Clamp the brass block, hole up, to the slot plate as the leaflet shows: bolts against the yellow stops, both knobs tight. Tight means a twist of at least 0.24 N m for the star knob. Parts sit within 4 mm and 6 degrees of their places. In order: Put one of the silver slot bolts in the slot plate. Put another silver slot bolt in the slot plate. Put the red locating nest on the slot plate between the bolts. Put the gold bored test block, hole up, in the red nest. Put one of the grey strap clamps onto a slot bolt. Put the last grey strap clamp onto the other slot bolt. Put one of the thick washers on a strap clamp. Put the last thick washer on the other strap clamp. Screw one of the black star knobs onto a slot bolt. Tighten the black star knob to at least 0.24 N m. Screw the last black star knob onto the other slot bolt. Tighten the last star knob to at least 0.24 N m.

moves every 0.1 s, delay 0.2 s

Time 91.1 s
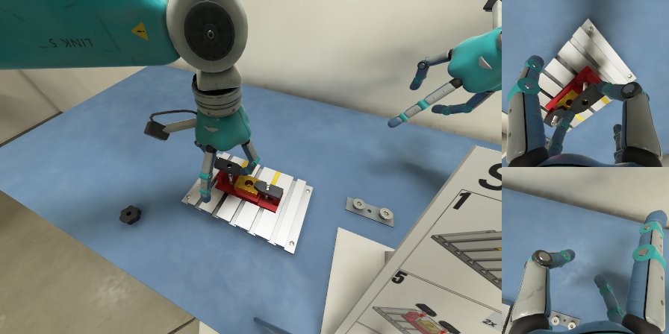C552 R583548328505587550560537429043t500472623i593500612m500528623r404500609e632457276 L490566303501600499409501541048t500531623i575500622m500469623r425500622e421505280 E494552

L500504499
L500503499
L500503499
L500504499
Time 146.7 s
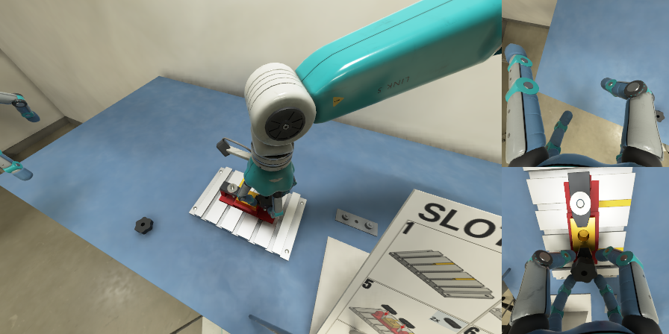C552 R507583292501600499587499550041t500473623i528500623m500528622r472500623e572498299 L399548309485587548583485554061t500537623i592500612m500463623r404500609e357480235 E494552

R500499500500447500500
R500499499499446500500
R500499499499446500500
R500498500500446501500
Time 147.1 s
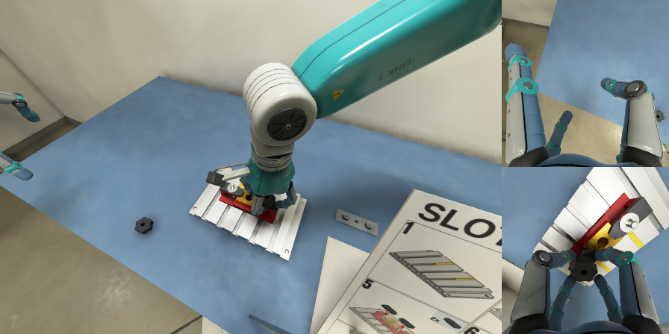C552 R507584292501600500526500597041t500473623i528500623m500528622r472500623e568491301 L399548309485587548583485554061t500537623i592500612m500463623r404500609e358480235 E494552

R499498500500447501500
R499498499500447500500
R500499499500446500500
R500499499499447500500
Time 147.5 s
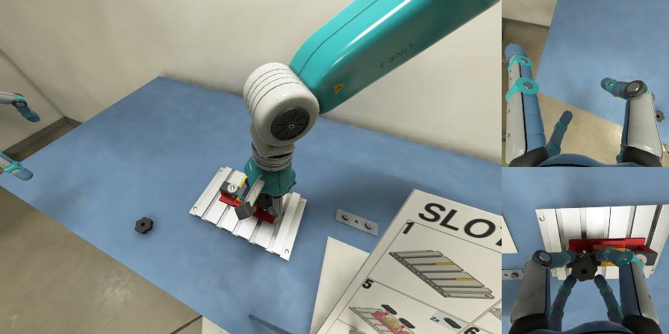C552 R507584292500600500449500586041t500473623i528500623m500528622r472500623e564486303 L399548309485587548583485554061t500537623i592500612m500463623r404500609e357480235 E494552

R500498499499449500500t500503500i496500500m500497500r504500500
R500498500500461500500t500509500i495500500m500490500r510500500
R500499500500475500500i495500500
R500499499500488500500t500504500i495500500m500496500r505500500
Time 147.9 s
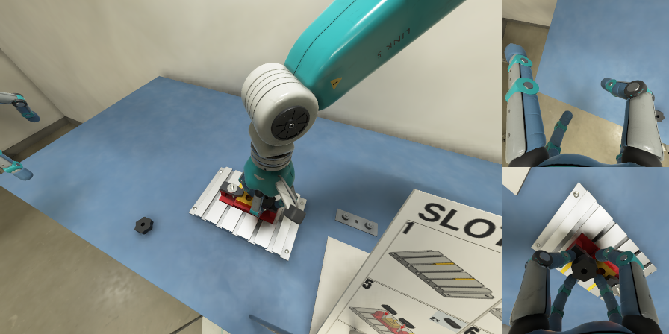C552 R507583292500600499404501528039t500474623i526500623m500527623r474500623e560481304 L399548309485587548583485554061t500537623i592500612m500463623r404500609e358480235 E494552

Rt500497500i495500500m500501500r499500500
R500499499t500504499i495500498m500494498r506500498
R500499499500500500500t500511496i488500495m500485494r515500494
R500499500500501500500t500513495i484500492m500482492r519500492
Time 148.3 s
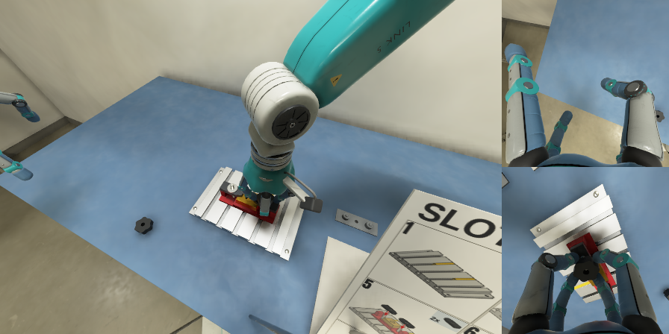C552 R507583292500600499401501512032t500477623i522500624m500523623r478500624e560480304 L399548309485587548583485554061t500537623i592500612m500463623r404500609e357480235 E494552

R500499500500508500500i484500492r517500492
R500499499500517500500
R500499499501532500500
R500499499501546500500
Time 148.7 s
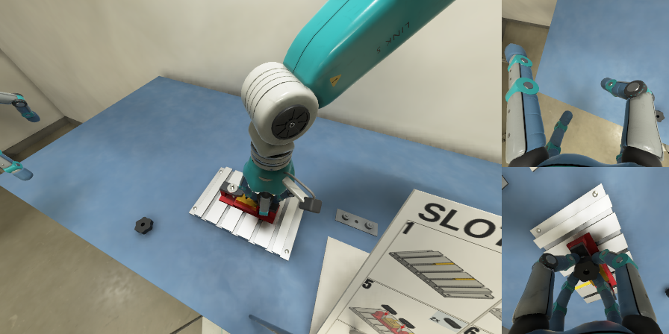C552 R507584292501600499402501520028t500480623i522500623m500521623r481500623e560481304 L399548309485587548583485554061t500537623i592500612m500463623r404500609e357480235 E494552

R500499499500553500500
R500499499500554500500
R500499499500553500500
R500499499500553500500
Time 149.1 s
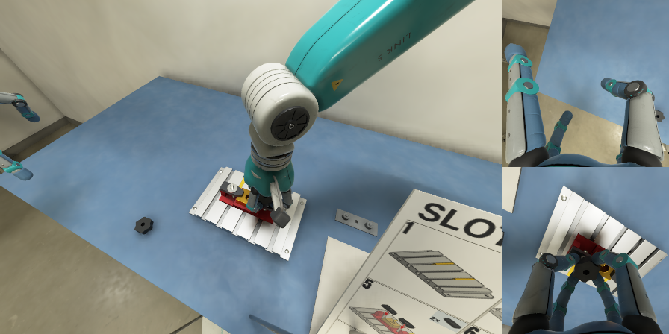C552 R507584292501600499436501577028t500480623i521500623m500521623r481500623e564486303 L399548309485587548583485554061t500537623i592500612m500463623r404500609e357480235 E494552

R500499500501553500500
R500499500501554500500
R500499500501554500500
R501499500500553500500
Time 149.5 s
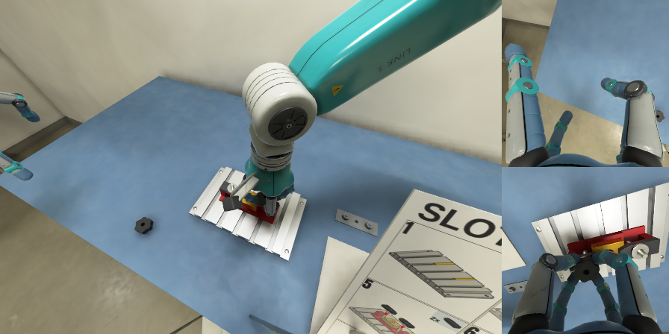C552 R507584292501600500509500600027t500480623i521500623m500521623r481500623e569492301 L399548309485587548583485554061t500537623i592500612m500463623r404500609e357480235 E494552

R501500500500554500500
R500500500501554500500
R500500500501554500500t500512494i484500492m501483492r517500492
R500500499501553500500t500514493i481500491m501481491r519500490
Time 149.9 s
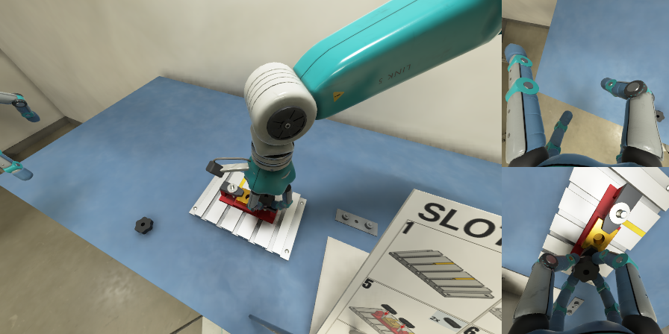C552 R507584292501600499577500564027t500480623i521500623m500521623r480500623e573498299 L399548309485587548583485554061t500537623i592500612m500463623r404500609e357480235 E494552

R501500499501553500500t500515492i479501489m501478489r521501488
R501500499501554500500t500515492m501477488r522501488
R501500499500553499500i478501489m501477488
R500500499500553499500t500513494i481501491m502480491r518501491
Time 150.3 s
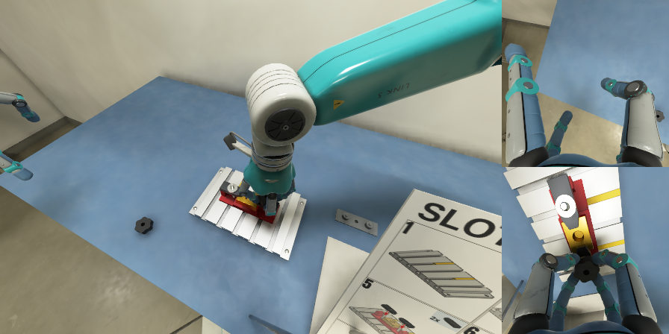C552 R507584292500600499599500490027t500480623i521500623m500521623r481500622e576505294 L399548309485587548583485554061t500537623i592500612m500463623r404500609e358480235 E494552

R500500499501554500500t500511495i484501493m502483492r516501493
R501500499501554500500t500513494i481501491m502480491r518501491
R501500499501554499500t500515493i479501490m502478489r520501490
R500501499501553499500t500516492i478501489m502477488r522501488
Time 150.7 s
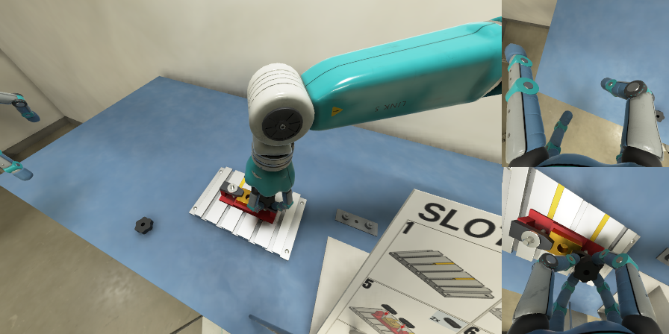C552 R507583292500600499563499422027t500480623i521500623m500521623r481500623e578513289 L399548309485587548583485554061t500537623i592500612m500463623r404500609e358480235 E494552

R500501499501553500500i478501489m502477488r522501488
R501500499501551500500t500512494i483501492m502483492r517501492
R501500499500539499500t500504498i494500498m501494498r506500498
R500501499500524499500t500499500i501500500m500501500r499500500
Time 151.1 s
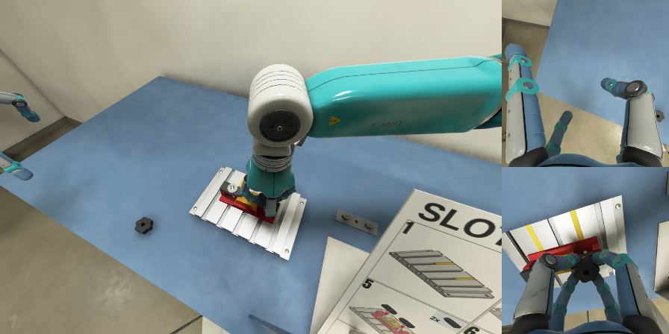C552 R507583293500600499489499401027t500480623i521500623m500521622r481500623e579521282 L399548309485587548583485554061t500537623i592500612m500463623r404500609e358480235 E494552

R500501499500505500500t500498500i502500500m500502500r498500500
R501500499500487500500t500497500i503500500m500503500r497500500
R500499499500467500500t500496500i504500500m500504500r496500500
R499499499500453500500t500495500i504500500m500505500r494500500
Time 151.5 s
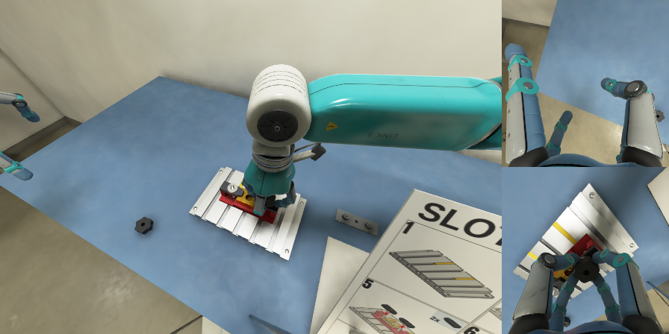C552 R507584292500600499464499407031t500478623i523500623m500523623r479500623e579522281 L399548309485587548583485554061t500537623i592500612m500463623r404500609e358480235 E494552

R499499500500448500500m500503500
R500498500499447501500
R500498500499447501500
R500498499499446500500
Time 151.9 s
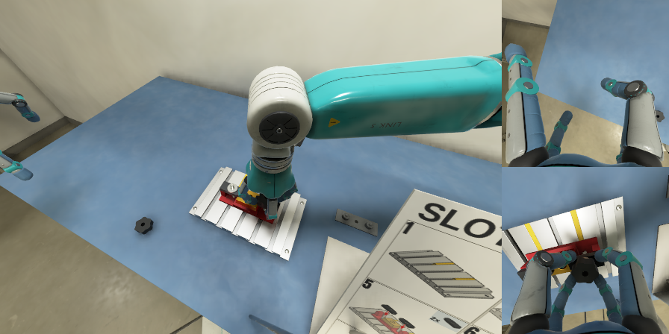C552 R507584292501600500531500405041t500473623i527500623m500527623r473500623e578515288 L399548309485587548583485554061t500537623i592500612m500463623r404500609e358480235 E494552

R500498499500446500500
R500498500500447501500
R500498500499447501500
R500498500499447500500
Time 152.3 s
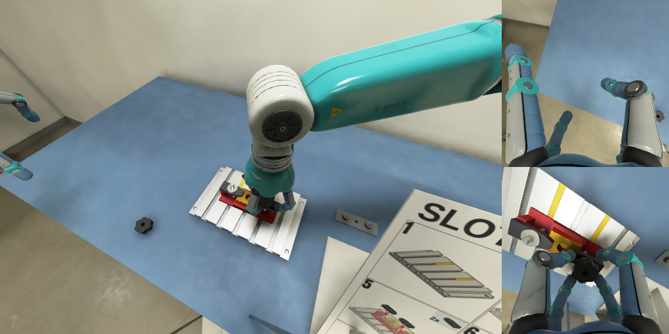C552 R507584292501600500589499455041t500473623i528500623m500527623r472500623e576507294 L399548309485587548583485554061t500537623i592500612m500463623r404500609e358480235 E494552

R500499499500446500500
R499499499500446500500
R499498499499446500500
R500498500499447500500
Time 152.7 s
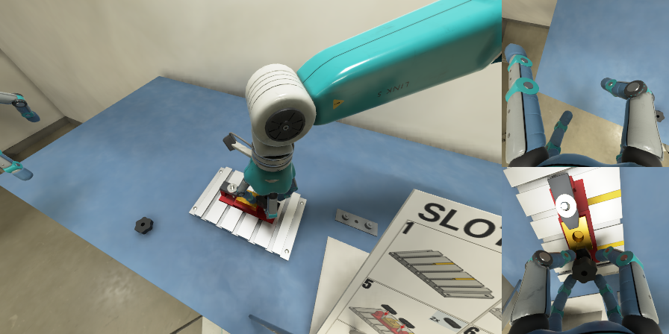C552 R507584292501600500595499532041t500473623i528500623m500527623r472500623e573500298 L399548309485587548583485554061t500537623i592500612m500463623r404500609e358480235 E494552

R500498500500447501500
R500499499500447501500
R500499499499446500500
R500498500499447500500
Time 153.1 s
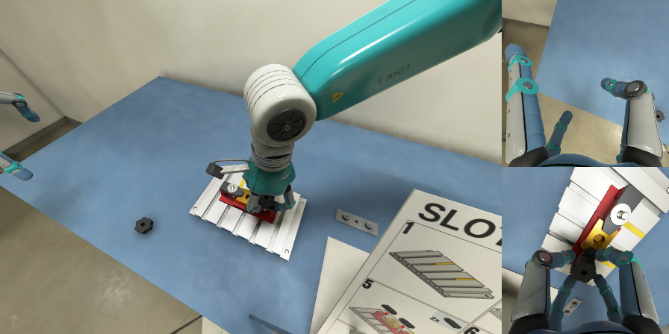C552 R507584292500600500544500590041t500473623i528500623m500527623r472500623e570493301 L399548309485587548583485554061t500537623i592500612m500463623r404500609e358480235 E494552

R499498500500447500500
R499498499500447500500
R500499499500446500500
R500499500500446500500
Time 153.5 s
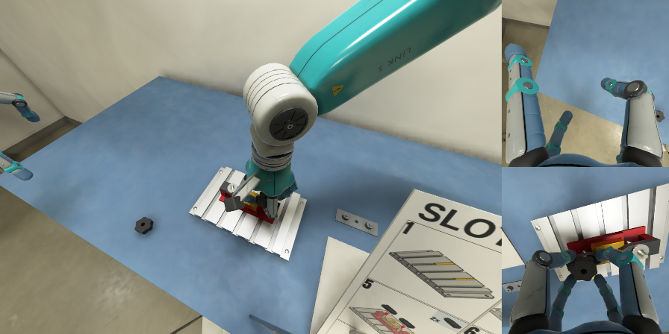C552 R507584292501600500467500594041t500473623i528500623m500527623r472500623e565487303 L399548309485587548583485554061t500537623i592500612m500463623r404500609e357480235 E494552

R500498499499446500500
R500498499499449500500t500503500i496500500m500497500r504500500
R500499499500461500500t500508500i492500500m500493500r508500500
R500499500500475500500t500504499i493500498m500494498r506500498
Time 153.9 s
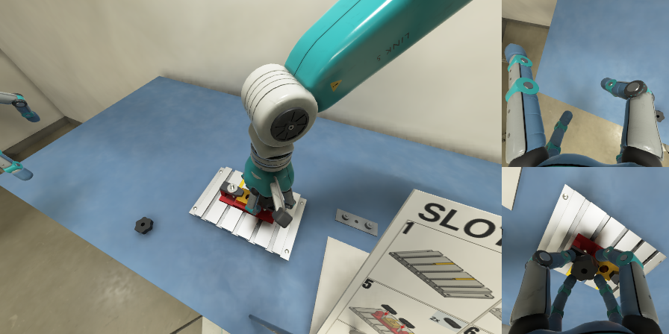C552 R507584292501600499410501543041t500473623i528500623m500527623r472500623e561482304 L399548309485587548583485554061t500537623i592500612m500463623r404500609e358480235 E494552

R500498500500487500500t500500501i498500500m500498500r502500500
Rt500498500m500496500r504500500
Rm500498501r498500501
R500499499m500496501
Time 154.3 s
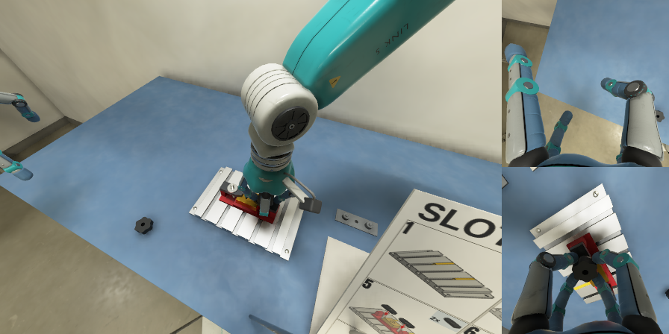C552 R507584292501600500401501512032t500476623i523500623m500522622r478500622e559480304 L399548309485587548583485554061t500537623i592500612m500463623r404500609e358480235 E494552

Rt500504499i494500498m500496498r505500498
Rt500509497i487500495m500490495r513500495
Ri489500496r511500496
R500499499t500509496i488500495m500490495r511500495
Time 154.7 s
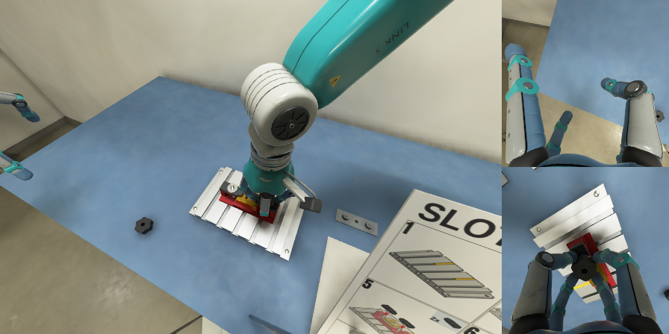C552 R507584292501600500401501512029t500477623i522500623m500519623r479500623e559480304 L399548309485587548583485554061t500537623i592500612m500463623r404500609e358480235 E494552

Rt500510496i486500494m500488494r513500494
Ri485500494m500487494r514500494
Rt500510496i485500493
hold
R500499499500504500500
R500499499500512500500
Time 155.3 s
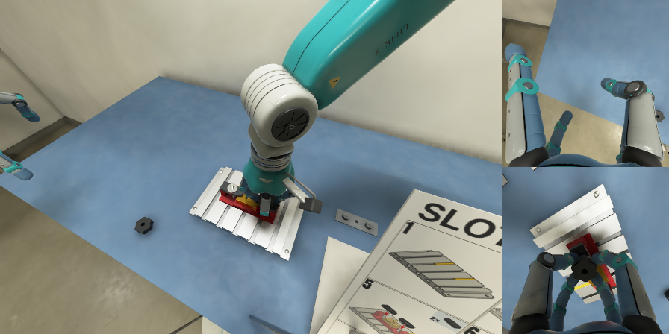C552 R507584292501600500401501512027t500478623i521500622m500519622r480500622e559480304 L399548309485587548583485554061t500537623i592500612m500463623r404500609e358480235 E494552

R501498499500525500500
R501499499501540500500
R500499499501550500500
R500499499500553500500
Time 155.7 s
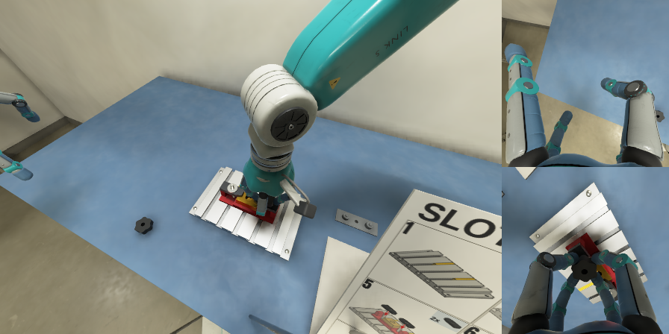C552 R507584292501600499407501538027t500478623i521500622m500519622r480500622e561483304 L399548309485587548583485554061t500537623i592500612m500463623r404500609e358480235 E494552

R500499499500554500500
R501499499501553500500
R501499499501554500500
R500499499500554500500
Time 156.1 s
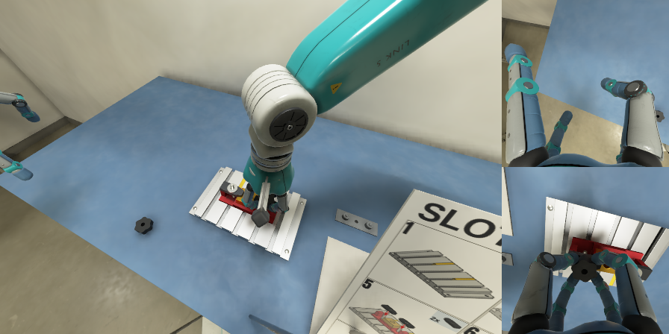C552 R507584292501600499460501592027t500478623i521500622m500519622r480500622e566488302 L399548309485587548583485554061t500537623i592500612m500463623r404500609e357480235 E494552

R500499499500554500500
R500499499501553500500t500511495i485501493r515501493
R500499499501554500500i486501494r514501494
R500499499501554500500i486501494m500488495r514501494
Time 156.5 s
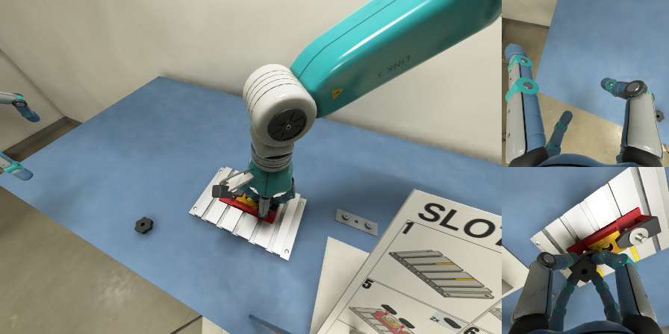C552 R507584292501600499537500593027t500478622i521500622m500519622r480500622e570494300 L399548309485587548583485554061t500537623i592500612m500463623r404500609e357480235 E494552

R500499499501554500500t500510496i486501494r514501494
R500499499501553500500i486501494r514501494
R500499499501553500500t500511495i484501493m500486494r516501493
R500500500500553500500i484501493r516501493
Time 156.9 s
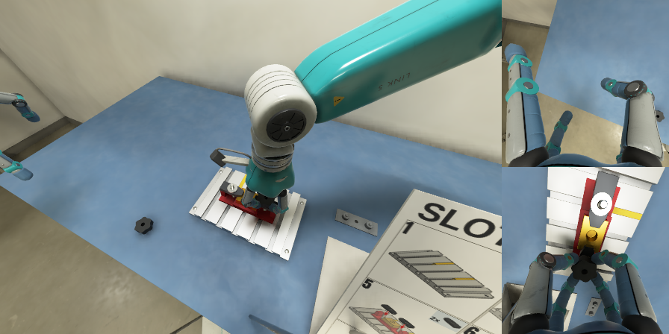C552 R507584292501600499592499538027t500478622i521500622m500519622r480500622e574501297 L399548309485587548583485554061t500537623i592500612m500463623r404500609e357480235 E494552

R500500500500554500500i485501493m500488494r514501493
R501500500501554499500i484501493m500487494r515501493
R501500499501554499500t500512494i482501491m500484492r518501491
R500500500501554500500t500514494i480501490m500482491r520501490
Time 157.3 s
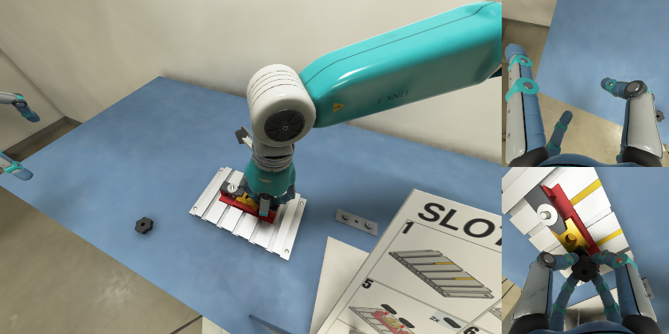C552 R507584292500600499592499461027t500478622i521500622m500519622r480500622e577508293 L399548309485587548583485554061t500537623i592500612m500463623r404500609e357480235 E494552

R500500500501554500500t500515493i479502489m500481490r521501489
R501500500501553499500i479502489r520502489
R501500500501553499500i479502489r521502489
R501500500501554499500i479502489r520502489
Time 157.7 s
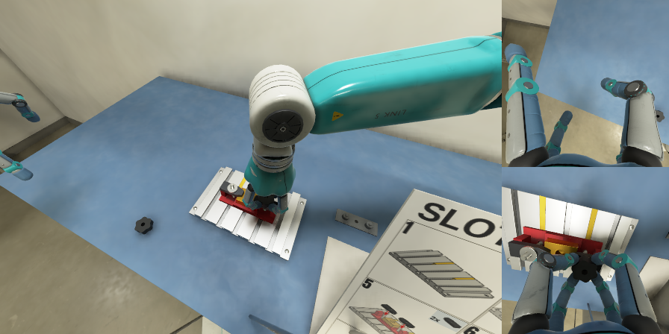C552 R507584292500600499537499407026t500479622i520500622m500519622r480500622e579516287 L399548309485587548583485554061t500537623i592500612m500463623r404500609e357480235 E494552

R502500499500547499500t500507497i489501496m500490496r511501496
R502500499500533500500t500499500i499500500m500499500r500500501
Rt500498500i501500500m500501500r499500500
R502500500500496499500t500498500i503500500m500503500r498500500
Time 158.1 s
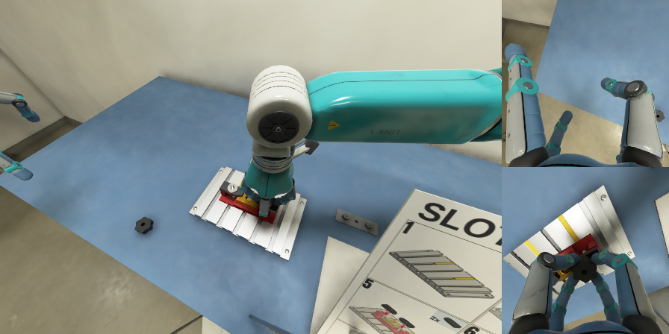C552 R507584292500600499468499405027t500478622i521500623m500519622r480500622e579523280 L399548309485587548583485554061t500537623i592500612m500463623r404500609e358480235 E494552

R501500500500477499500t500497500i504500500m500503500r497500499
R500500500500459500500m500503500
R500499499499450500500t500499500i502500500
R500498499499447500500
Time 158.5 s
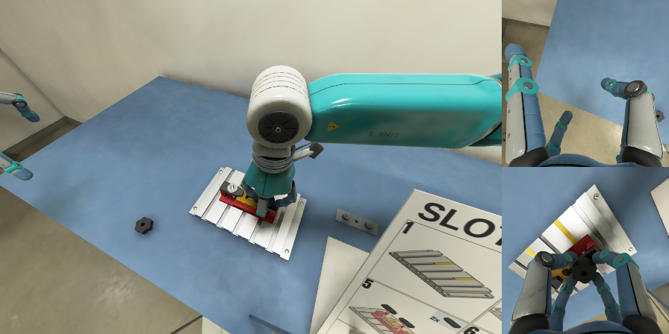C552 R507584292501600499482500402034t500475622i524500623m500522623r476500622e579520283 L399548309485587548583485554061t500537623i592500612m500463623r404500609e358480235 E494552

R500498500499447501500i502500500m500503500r499500500
R500498500499447501500t500499500m500503500r498500501
R499498499500447501500i502500500m500503500r497500501
R499498499500447501500t500498501
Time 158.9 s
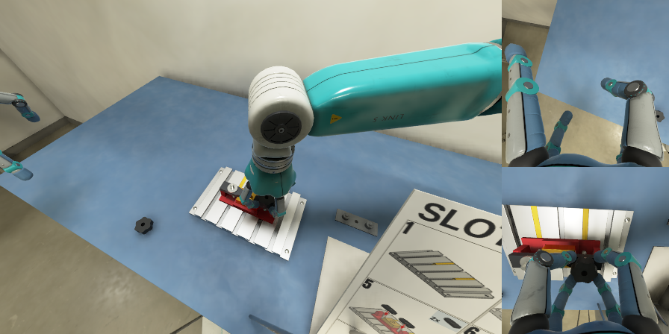C552 R507584292501600499557499418037t500474622i526500623m500525623r475500622e578511290 L399548309485587548583485554061t500537623i592500612m500463623r404500609e358480235 E494552

R500498499499446500500i501500500
R500499500499446500500m500501500
R500499500499447500500
R500498500500447500500
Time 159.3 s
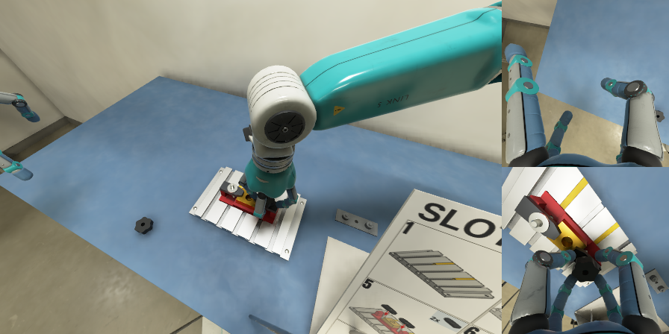C552 R507584292501600499599499483041t500472623i527500623m500527623r473500623e575504295 L399548309485587548583485554061t500537623i592500612m500463623r404500609e357480235 E494552

R500498499500446501500
R499498499499446501500
R500499499499447500500
R500499499500447500500
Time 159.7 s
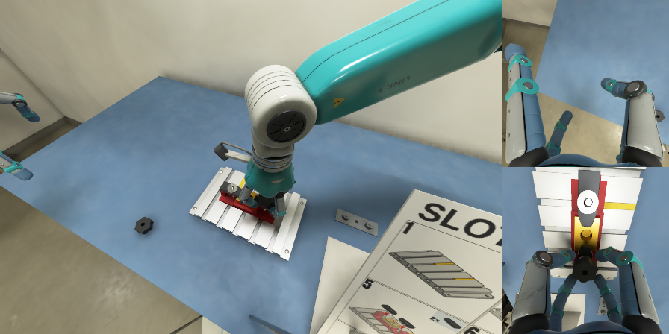C552 R507584292501600500581500558042t500472623i527500623m500527623r473500623e572497299 L399548309485587548583485554061t500537623i592500612m500463623r404500609e358480235 E494552

R500498500500446500500
R499498500499446500500
R499498500499447500500
R500499499500447500500
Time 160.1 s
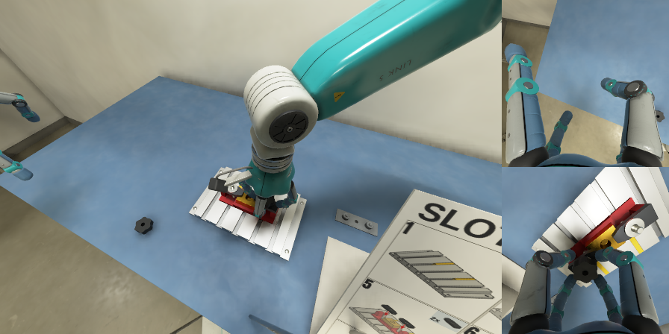C552 R507584292501600500516500599042t500472623i527500623m500527623r473500623e568490302 L399548309485587548583485554061t500537623i592500612m500463623r404500609e358480235 E494552

R500499499500447500500
R500498499499446500500
R500498500499446500500
R500499499500446501500
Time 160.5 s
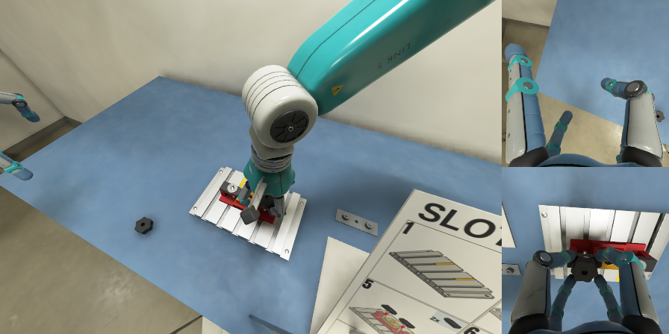C552 R507584292501600500441501581042t500472623i527500623m500527623r473500623e563485303 L399548309485587548583485554061t500537623i592500612m500463623r404500609e357480235 E494552

R500499499500454501500t500506499i492500500m500493500r508500500
R500498499500468500500i490500500m500490500r509500500
R500498500500482500500t500505500i495500500m500496500r505500500
R500499500500493500500t500504500i495500500m500496500r505500500
